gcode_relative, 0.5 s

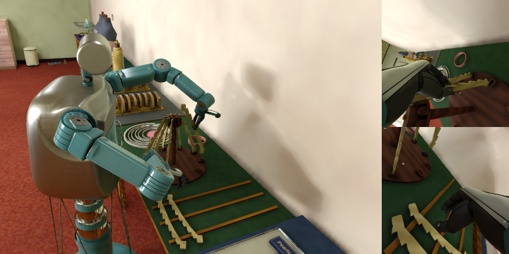R 389 -5 108, 5 -6 -100, 90 44 2, 32, tips 15 23 125, 21 70 125, 4 70 125. L 514 348 255, -28 3 -96, -8 -100 0, 3, tips 15 -39 125, 21 -57 126, 4 -56 126. Base. Camera 341 -1077 950, 9 89 -44, 100 -8 4

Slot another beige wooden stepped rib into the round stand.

T1 G91 G1 X-1.3 Y-13.6 Z-41.9 A3.0 B2.7 C-5.6 S31.3
T2 G91 G1 X1.6 Y10.2 Z-28.9 A1.6 B-2.3 C4.8 S0.0
